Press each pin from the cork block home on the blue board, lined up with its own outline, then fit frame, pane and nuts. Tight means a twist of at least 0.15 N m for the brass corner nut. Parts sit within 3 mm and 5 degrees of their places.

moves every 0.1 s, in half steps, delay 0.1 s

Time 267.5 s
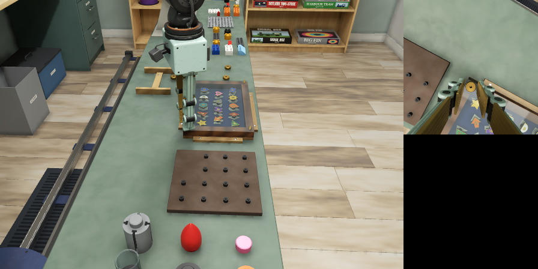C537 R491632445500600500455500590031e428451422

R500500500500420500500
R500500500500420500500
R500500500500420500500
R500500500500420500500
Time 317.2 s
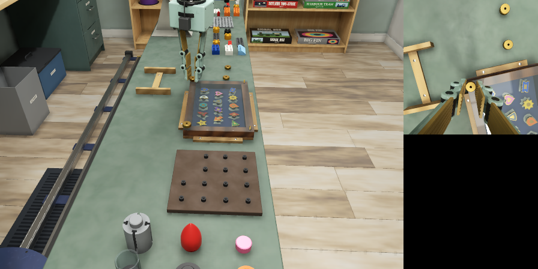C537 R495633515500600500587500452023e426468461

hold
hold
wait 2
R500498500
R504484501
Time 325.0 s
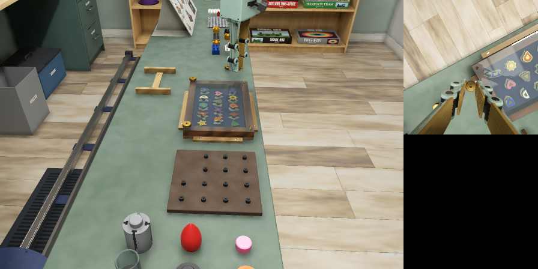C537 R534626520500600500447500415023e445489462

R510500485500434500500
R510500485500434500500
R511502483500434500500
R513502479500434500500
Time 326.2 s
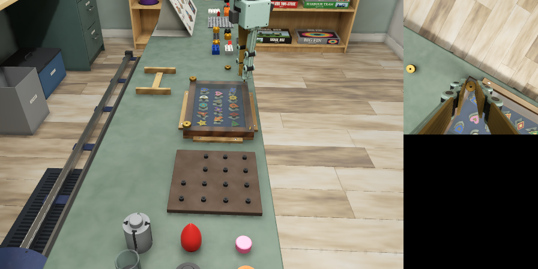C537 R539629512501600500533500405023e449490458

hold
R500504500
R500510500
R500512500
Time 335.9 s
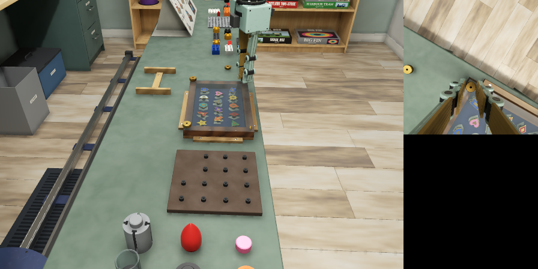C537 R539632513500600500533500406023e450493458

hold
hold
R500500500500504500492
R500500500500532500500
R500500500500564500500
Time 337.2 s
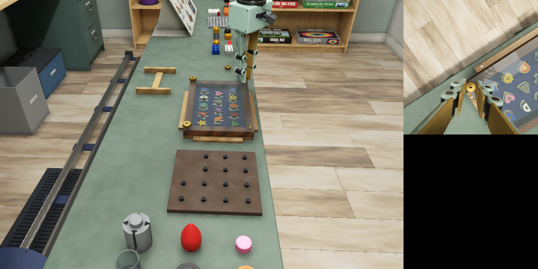C537 R539632512500600500420500439023e450493458

R500500500500582500500
R500500500500580500500
R500500500500580500500
R500500500500582500500
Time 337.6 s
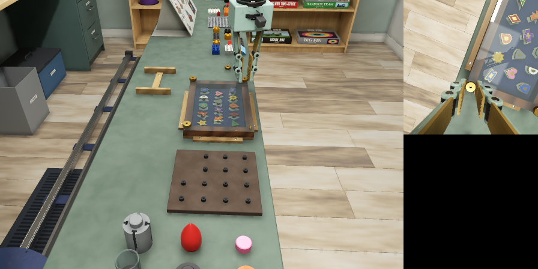C537 R539632512500600500400500497023e450492458

R500500500500582500500
R500500500500580500500
R500500500500580500500
R500500500500582500500
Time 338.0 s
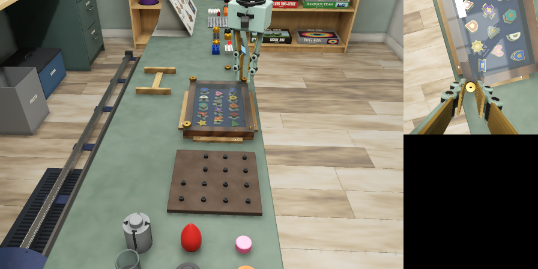C537 R539632512500600500417500556023e450492458

R500500500500582500500
R500500500500580500500
R500500500500580500500
R500500500500582500500
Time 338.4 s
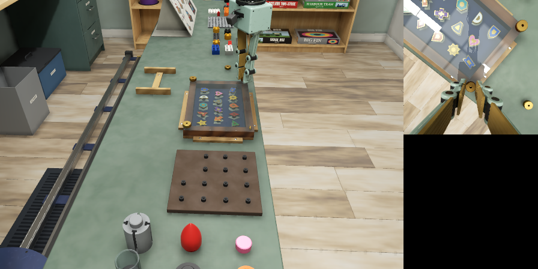C537 R539632513500600500466500594023e450492458

R500500500500582500500
R500500500500582500500
R500500500500580500500
R500500500500580500500
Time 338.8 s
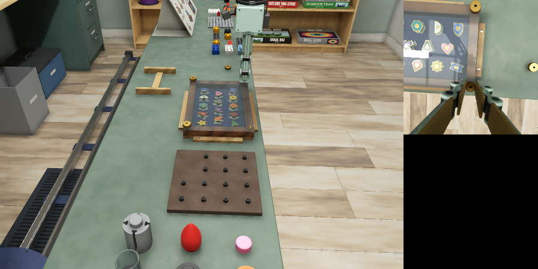C537 R539632513500600500528500596023e450492458

R500500500500582500500
R500500500500582500500
R500500500500580500500
R500500500500580500500
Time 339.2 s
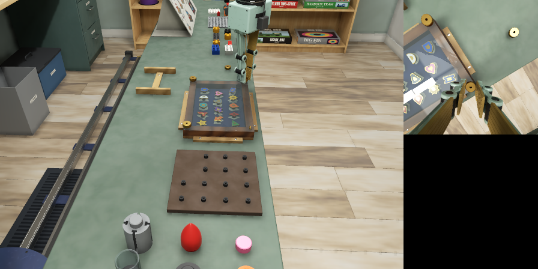C537 R539632513500600500579500562023e450492458

R500500500500582500500
R500500500500582500500
R500500500500580500500
R500500500500580500500
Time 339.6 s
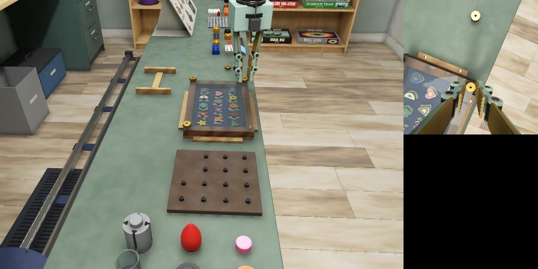C537 R539633513500600500600500504023e450493458

R500500500500580500500
R500500500500582500500
R500498500500582500500
R500498500500566500510
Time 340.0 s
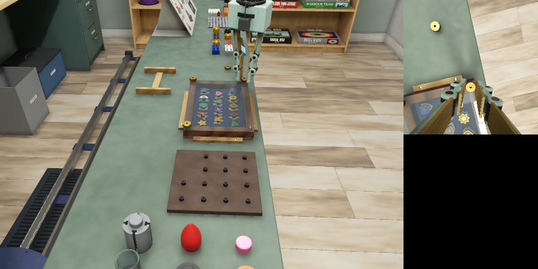C537 R539633513500600500583500445023e450493458

R500498500500532500508
hold
hold
R500502500500484500500
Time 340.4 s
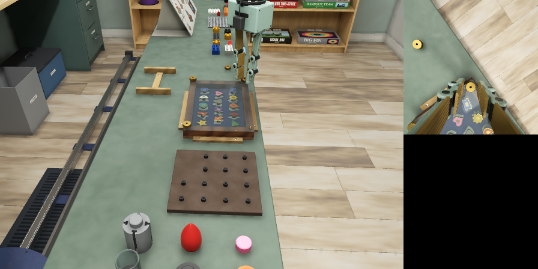C537 R539632513500600500569500428031e450493458

R500502500500452500500
R500500500500428500500
R500500500500420500500
R500500500500418500500
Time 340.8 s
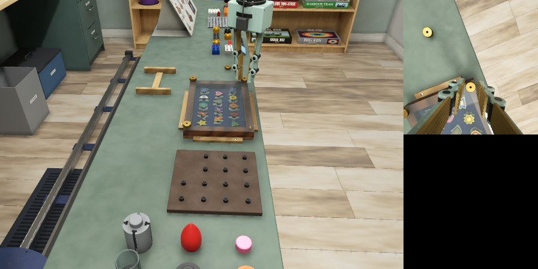C537 R539632513500600500591500460031e450493458

R500500500500418500500
R500500500500420500500
R500500500500420500500
R500500500500420500500
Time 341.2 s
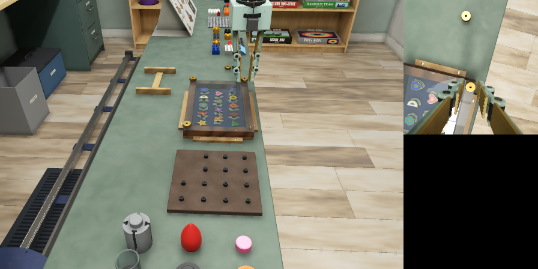C537 R539632513500600500598500521031e450492458

R500500500500420500500
R500500500500420500500
R500500500500420500500
R500500500500420500500
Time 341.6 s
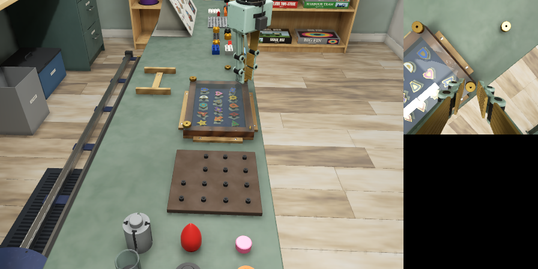C537 R539632513500600500568500574031e450492458

R500500500500420500500
R500500500500420500500
R500500500500420500500
R500500500500420500500
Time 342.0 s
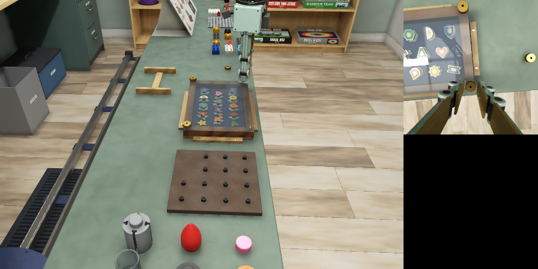C537 R539632513500600500512500599031e450492458

R500500500500420500500
R500500500500420500500
R500500500500440500500
R500500500500472500500
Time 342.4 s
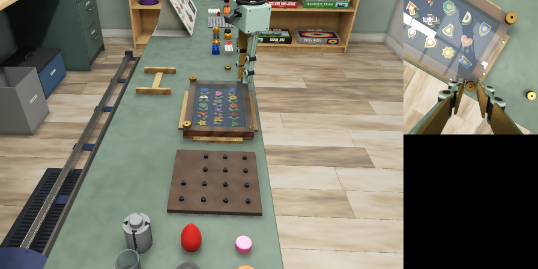C537 R539632513500600500454500589031e450492458

hold
hold
R500500500500466500500
R500500500500432500500
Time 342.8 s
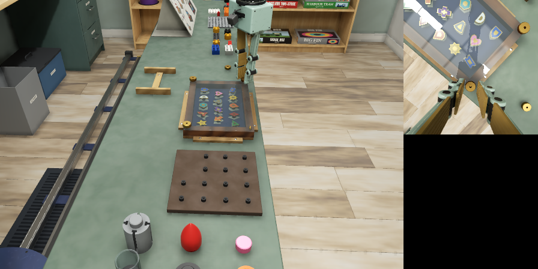C537 R539632513500600500446500584031e450492458

R501500498498420499500
R501500498498420499500
R500500500500420500500
R500500500500420500500
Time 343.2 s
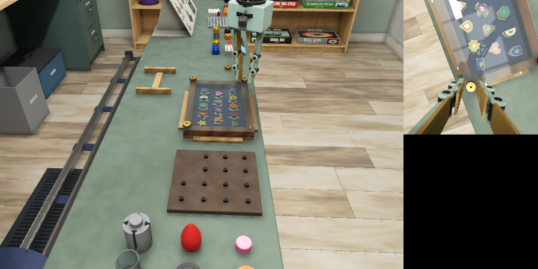C537 R539632513500600500407500538031e450492458

R498500499500420500500
R499500502500420500500
R500500500500420500500
R500500500500420500500
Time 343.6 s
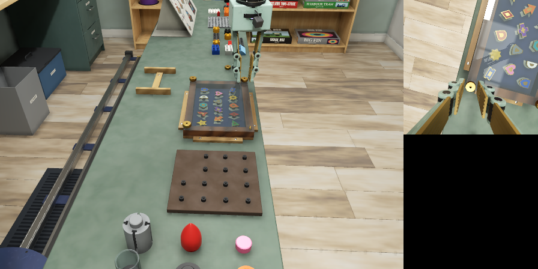C537 R539632513500600500403500477031e450492458

R500500500500420500500
R500500500500420500500
R500500500500420500500
R500500500500420500500
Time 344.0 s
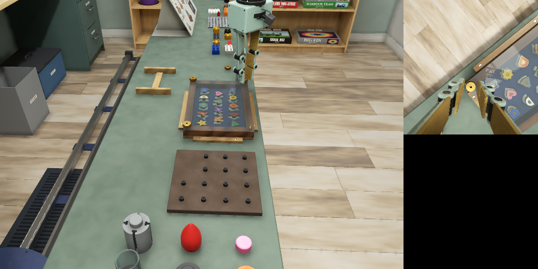C537 R539632513500600500434500425031e450492458

R500500500500420500500
R500500500500420500500
R500500500500420500500
R500500500500420500500
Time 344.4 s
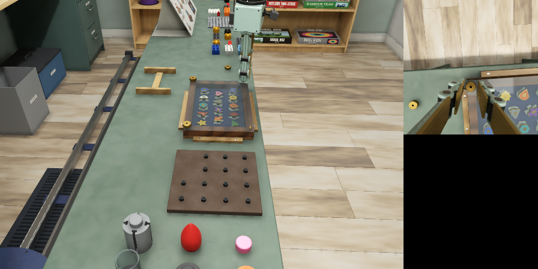C537 R539632513500600500490500401031e450492458

R500500500500428500500
R500500500500458500500
hold
hold
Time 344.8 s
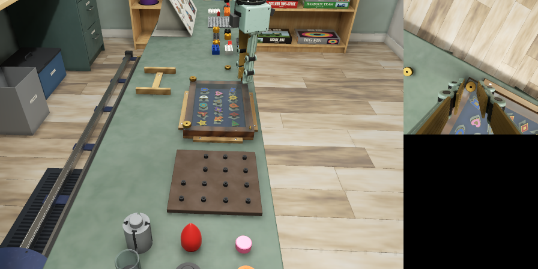C537 R539632513500600500532500405031e450492458

R500500500500500500486
hold
hold
hold
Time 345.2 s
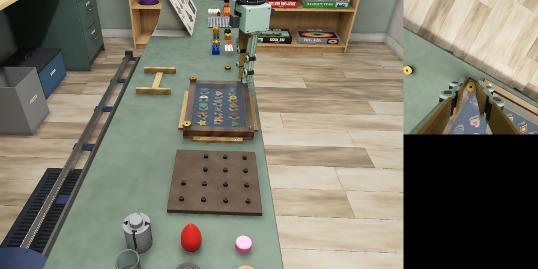C537 R539632513500600500532500405024e450492458

hold
hold
R500500500500500500491
R500500500500522500500
R500500500500556500500
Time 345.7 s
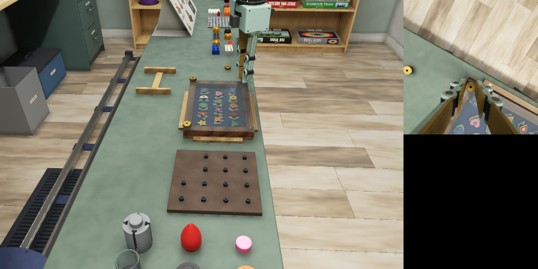C537 R539632513500600500530500405023e450492458

R500500500500576500500
R500500500500580500500
R500500500500580500500
R500500500500578500500
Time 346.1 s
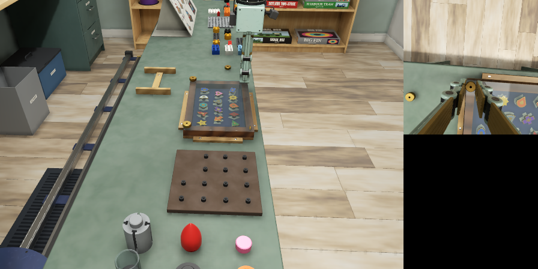C537 R539632513500600500474500404023e450492458

R500500500500578500500
R500500500500580500500
R500500500500580500500
R500500500500580500500
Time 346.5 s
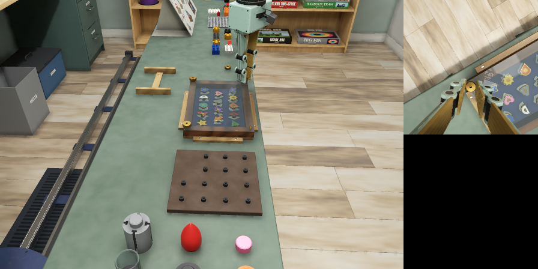C537 R539632513500600500423500436023e450493458

R500500500500580500500
R500500500500580500500
R500500500500580500500
R500500500500580500500
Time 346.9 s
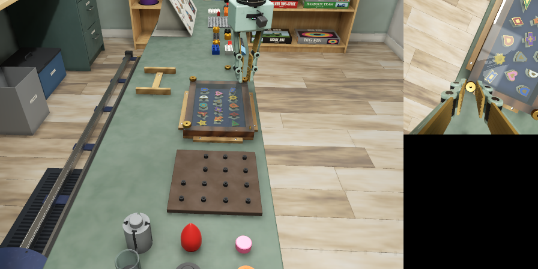C537 R539632513500600500400500492023e450493458

R500500500500580500500
R500500500500580500500
R500500500500580500500
R500500500500580500500
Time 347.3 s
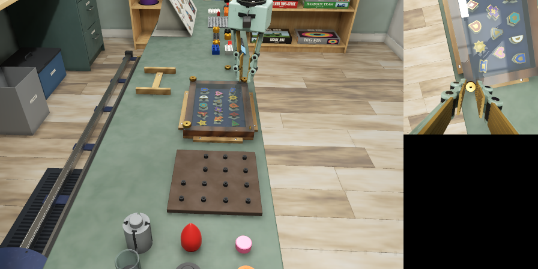C537 R539632513499600500414500551023e450493458

R500500500500580500500
R500500500500580500500
R500500500500580500500
R500500500498580499500
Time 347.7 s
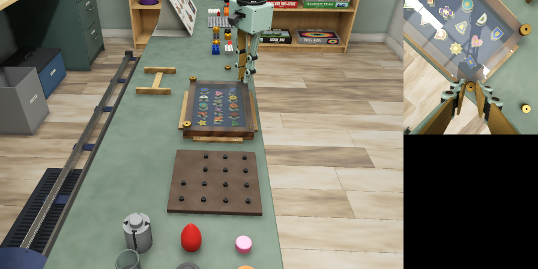C537 R539632513500600500460499592023e450493458

R500500500498580499500
R500500500500580500500
R500500500500580500500
R500500500500580500500
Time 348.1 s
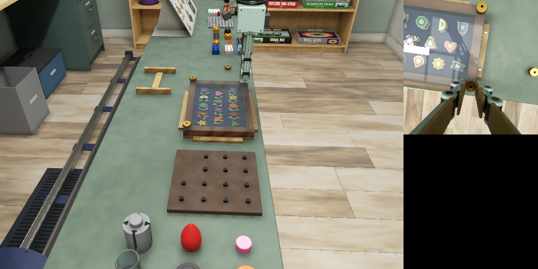C537 R539632513500600500520500598023e450493458

R500500500500580500500
R500500500500580500500
R500500500500580500500
R500500500500580500500
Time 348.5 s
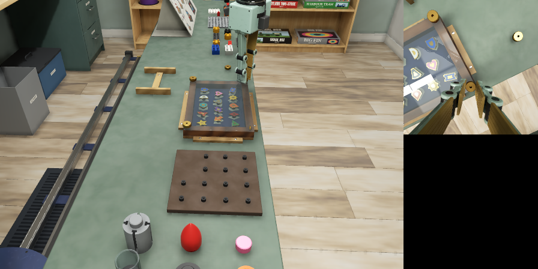C537 R539632513500600500573500568023e450493458

R500500500500580500500
R500500500500580500500
R500500500500580500500
R500500500500580500500
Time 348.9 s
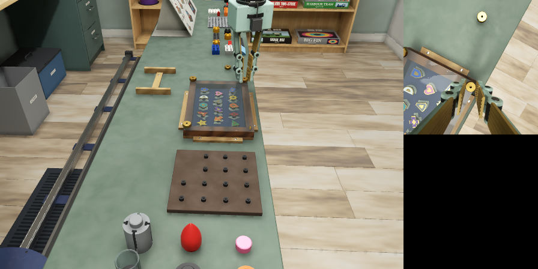C537 R539632513500600500599500513023e450492458

R500500500500580500500
R500500500500580500500
R500500500500580500500
R500500500500578500510
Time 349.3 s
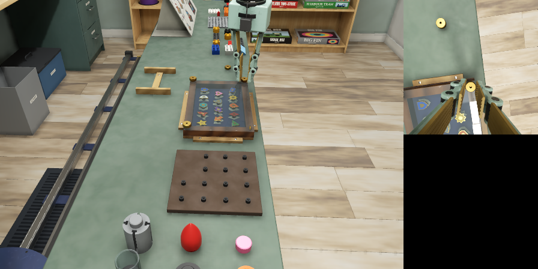C537 R539633513500600500588500453023e450492458

R500498500500554500508
hold
R500500500
hold
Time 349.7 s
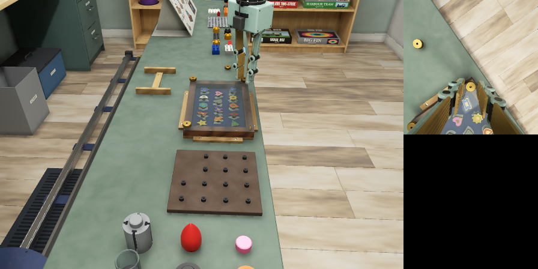C537 R539632513500600500569500428031e450492458

R500500500500472500500
R500500500500440500500
R500500500500424500500
R500500500500420500500
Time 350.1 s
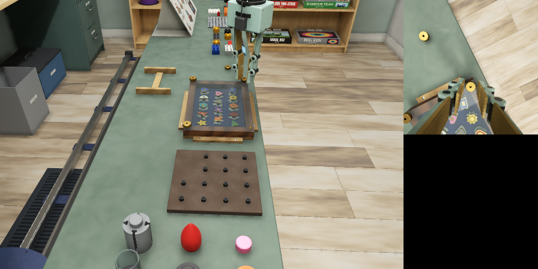C537 R539632513500600500587500452031e450492458

R500500500500420500500
R500500500500422500500
R500500500500422500500
R500500500500422500500
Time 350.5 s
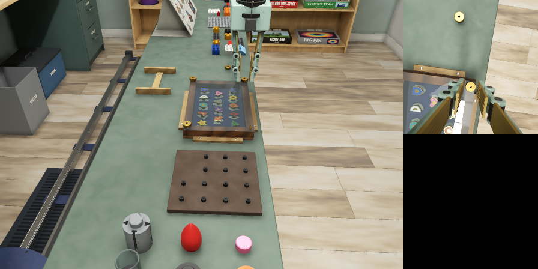C537 R539632513500600500599500510031e450492458

R500500500500422500500
R500500500500422500500
R500500500500422500500
R500500500500422500500
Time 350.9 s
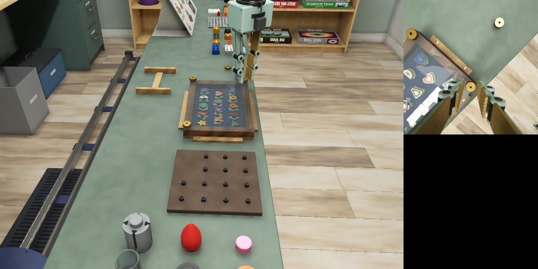C537 R539632513500600500576500565031e450492458

R500500500500420500500
R500500500500420500500
R500500500500422500500
R500500500500422500500
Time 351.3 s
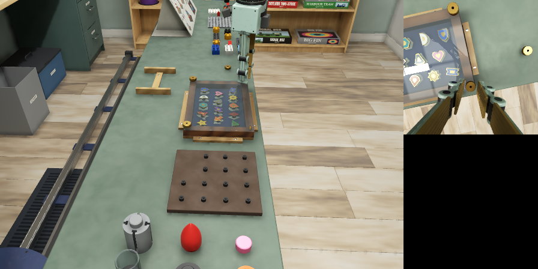C537 R539632513500600500525500597031e450492458

R500500500500422500500
R500500500500434500500
R500500500500466500500
hold
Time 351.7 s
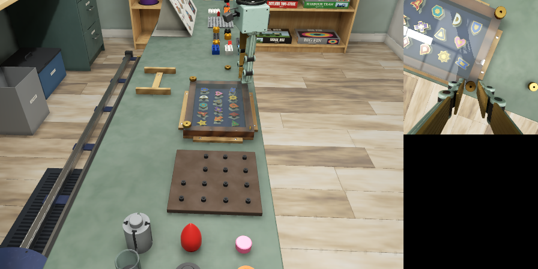C537 R539632513500600500473500596031e450492458

R500500500500500500500
hold
hold
R500500500500500500468
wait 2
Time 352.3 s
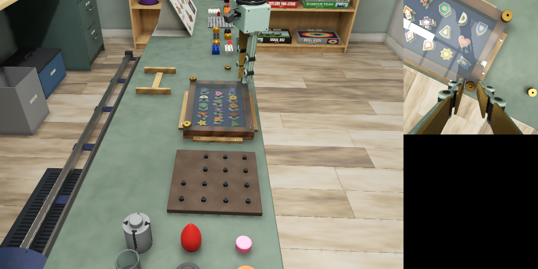C537 R539632513500600500472500596024e450492458

hold
hold
hold
R500500500500514500500
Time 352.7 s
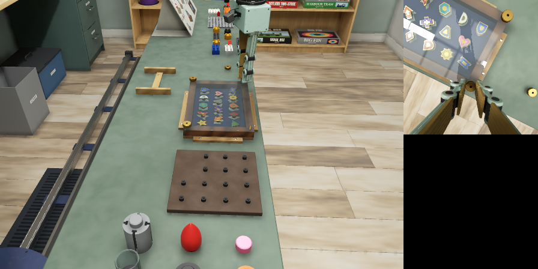C537 R539632513500600500472500596023e450492458

R500500500500544500500
R500500500500568500500
R500500500500578500500
R500500500500578500500
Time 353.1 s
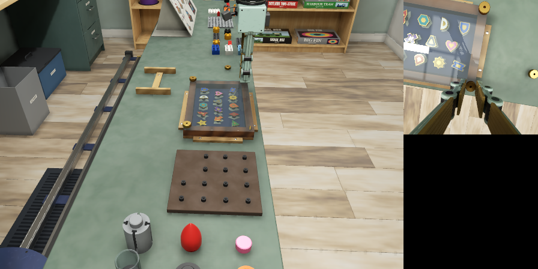C537 R539632513500600500517500599023e450492458

R500500500500578500500
R500500500500578500500
R500500500500578500500
R500500500500578500500
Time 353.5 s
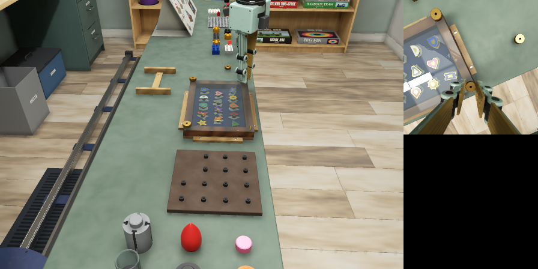C537 R539632513500600500570500572023e450492458

R500500500499580502500
R500500500499580502500
R500500500500578500500
R500500500501578498500
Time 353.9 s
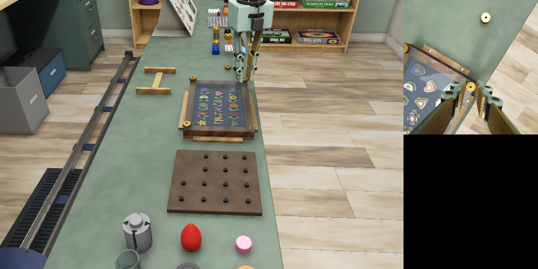C537 R539632513500600500598500520023e450493458

R500500500500580500500
R500500500500580500500
R500500500500580500500
R500500500500480500500
